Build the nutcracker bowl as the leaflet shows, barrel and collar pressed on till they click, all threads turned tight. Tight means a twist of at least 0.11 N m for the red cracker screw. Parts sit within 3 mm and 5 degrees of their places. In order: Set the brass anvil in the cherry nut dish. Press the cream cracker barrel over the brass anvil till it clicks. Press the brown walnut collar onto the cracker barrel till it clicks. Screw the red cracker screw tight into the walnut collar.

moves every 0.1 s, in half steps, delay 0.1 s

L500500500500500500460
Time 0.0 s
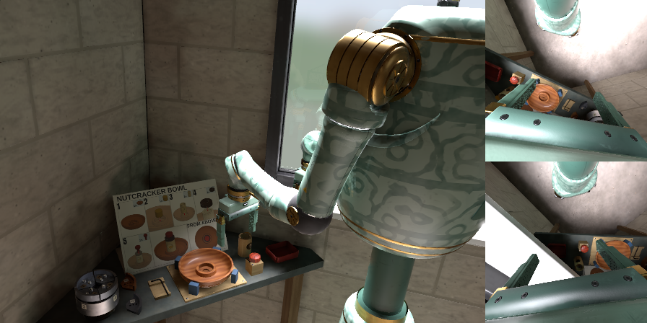C521 R562653542500600500427501432110e620594499 L503653488501600501427501431110e538594424

R514504486 L500486484503506503460
R536510462 L501468460505514506460
R557516437 L503450435508522509479
R571520420 L503438419512526511500
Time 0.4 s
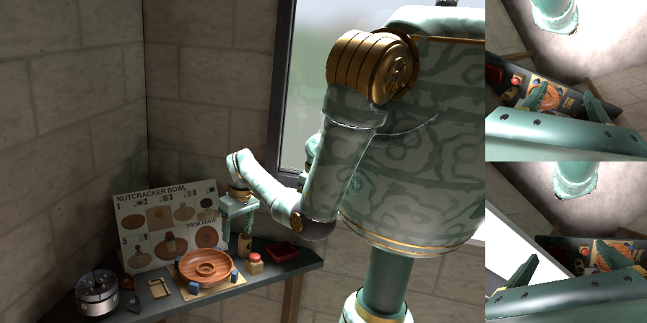C521 R566654537500600500427501432110e623595495 L503648483498600503423500436057e540595419

R577522415 L502432412513530510500
R577524415 L502434415515530508500
R574526417e590490446 L502442428514526507500
R574526417e589484454 L501454445509520505500
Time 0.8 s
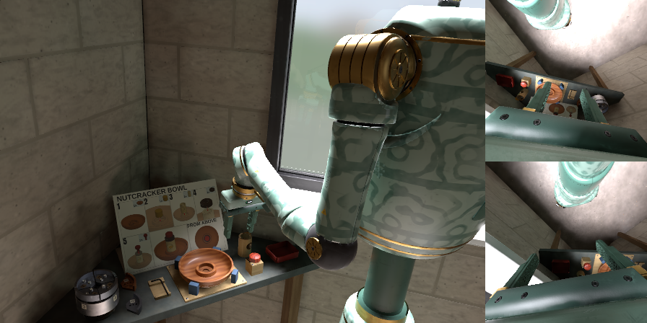C521 R582659520500600501427501432110e640596481 L504635465492598515412500453056e544596399

R566522429 L500472466504514502500
R552516444498500501500 L501488486
R531510466 L500498497500502500500
hold
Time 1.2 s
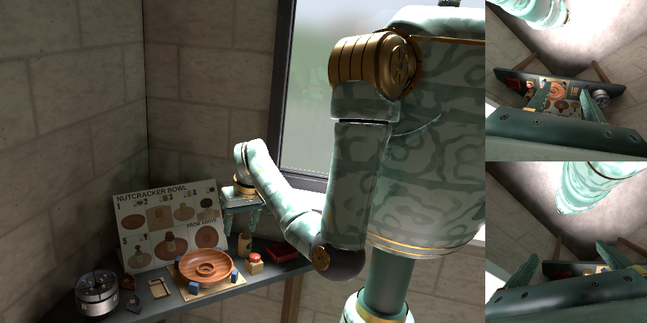C521 R594663506500600500427500432110e656593473 L504630459492598519408500461056e545595389

hold
hold
hold
R502500499 B501501497
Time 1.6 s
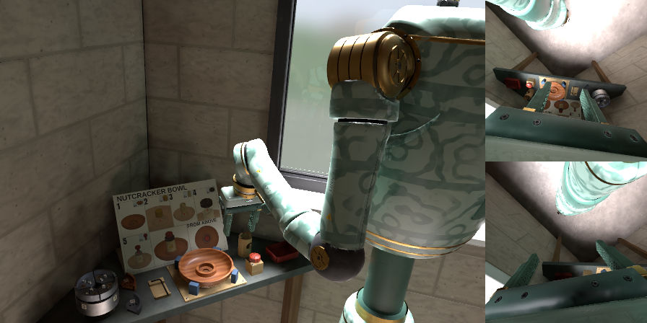C521 R595664505500600500427500431110e658592472 L504630459492598519408500461056e545595389

B505504490
B510508479
B515512468
B520515458
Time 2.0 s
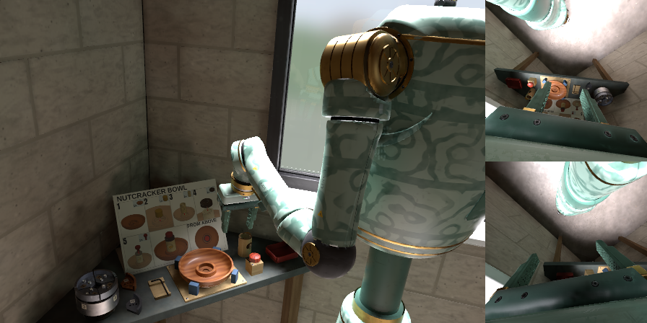C521 R594664505500600500423500436110e654592469 L500629465493598520406500466056e537595392

B524518449
B528521441
B532523433
B535525427
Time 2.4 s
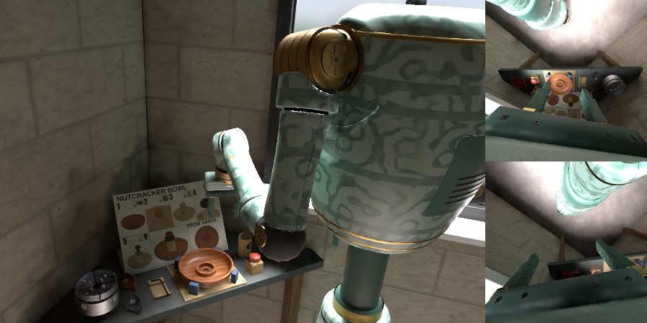C521 R590664508500600500414500449110e644592462 L491630484496598521402500482056e515595406

B538526423
B539527420
B540528419
B539528419
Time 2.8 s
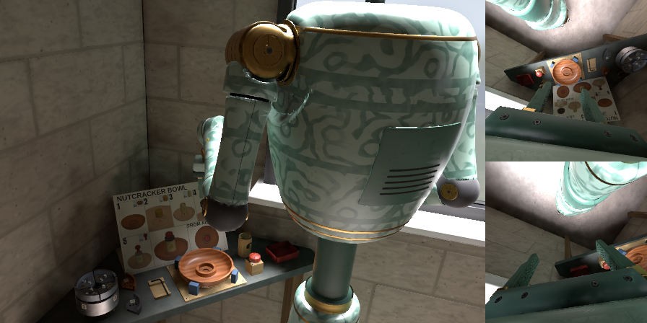C521 R586664513500600500405500470110e627592456 L483630512501598521400500505056e489595431

B539527420
B537526423
B535525428
B531523435
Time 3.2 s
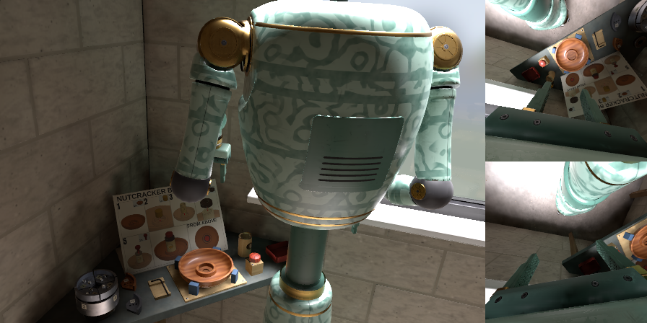C521 R583664518500600500400500492110e611592453 L482630540506598520404500527056e471595459

B528521441
B524518450
B520515459
B514511470
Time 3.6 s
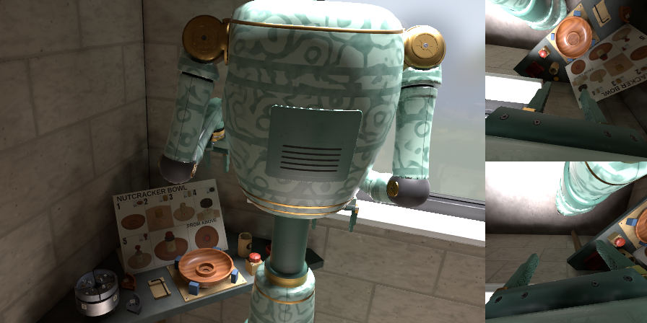C521 R581664522500600500400500507110e599592454 L485630559509598519409500541056e461595481

B509507480
hold
hold
hold
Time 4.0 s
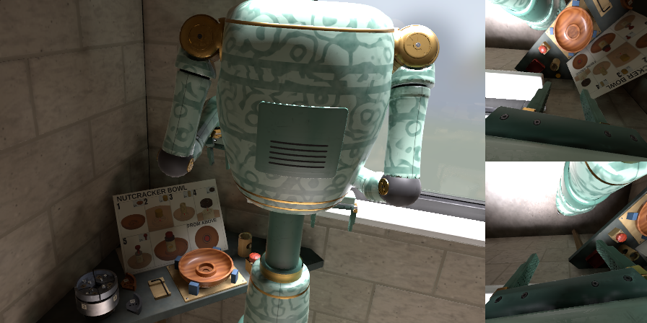C521 R581664523500600500401500511110e596592454 L487630563509598519410500544056e460595486

hold
hold
hold
hold
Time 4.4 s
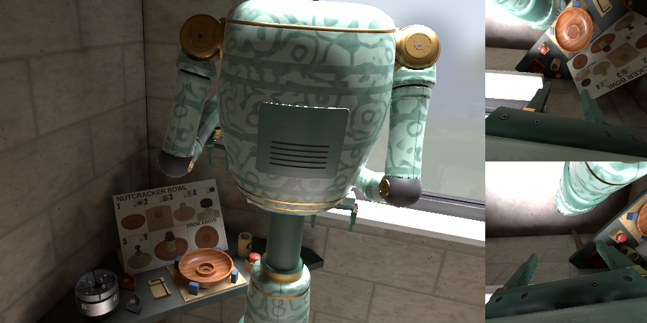C521 R581664523500600500401500511110e596592454 L487630563509598519410500544056e460595486

hold
hold
R500504500 L500504500
R500512500e500512500 L500512500e494510502
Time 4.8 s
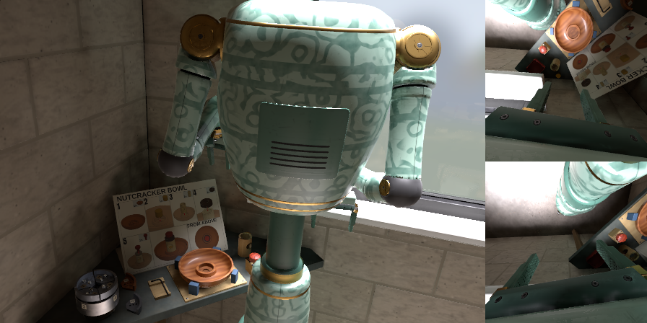C521 R581664523500600500401500511110e596592454 L487630563509598519410500544056e460595486

R500520500e500524500 L500522500e491522502
R500530500e499534498 L500530500e493532504
R500538500e500538500 L500536500e493538504
R500546500e501542502 L500546500e491540502
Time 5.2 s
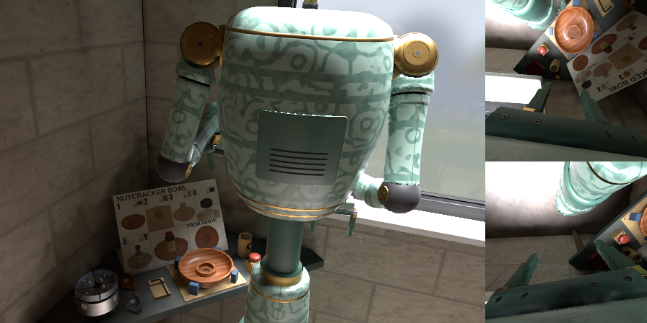C521 R581669523500600500401500511110e597596454 L487635563509598519410500544056e459598486

R500552500e503544503 L500554500e487540500
R500550500e501544502 L500552500e490540501
R500546500e500544500 L499544498e493542501
R499542498e500544500 L500540500e494542502
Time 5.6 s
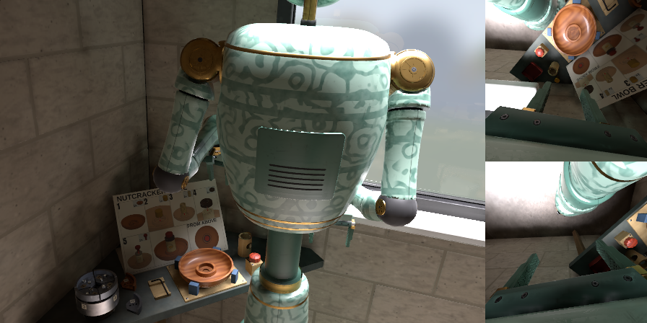C521 R581681523500600500401500511110e597608455 L487647563509598519410500544056e456609487

R499542498e500542500 L500542500e494542502
R500542500e500542500 L500544500e494540502
R500540500e500542500 L500542500e496540501
R500542500e500542500 L502542499e496540501
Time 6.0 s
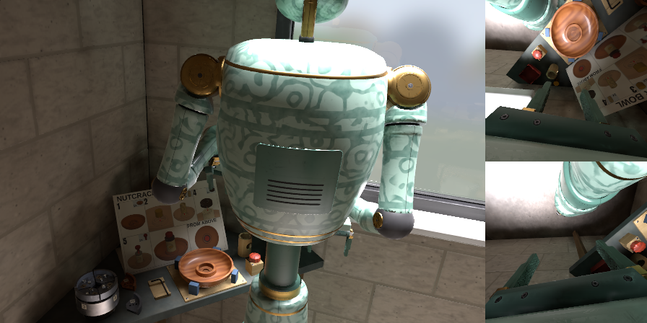C521 R581689523500600500401500511110e597614454 L487655563509598519410500544056e455615487

R500542500e500542500 L502540499e494540502
R500540500e500542500 L500540500e494540502
R500542500e500542500 L498542501e494540502
R500542500e500542500 L500542500e494540502
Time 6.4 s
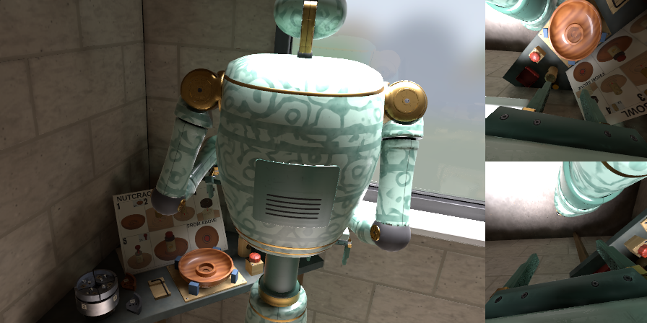C521 R581699523500600500401500511110e597625455 L487665563509598519410500544056e454626487

R500540500e500542500 L499540498e496542501
R502540499e500542500 L500540500e496542501
R502542499e500542500 L500542500e494540502
R500540500e500542500 L500540500e493540504
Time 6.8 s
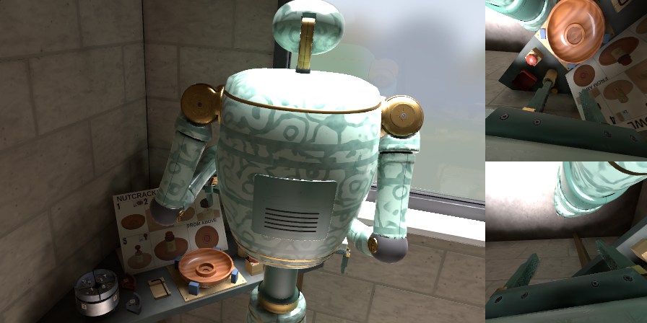C521 R581706523500600500401500511110e597632455 L487672563509598519410500544056e453633488

R500542500e501542502 L500542500e493540504
R500542500e501542502 L500542500e494540502
R500542500e500542500 L500542500e494540502
R500542500e500542500 L502542499e491540502
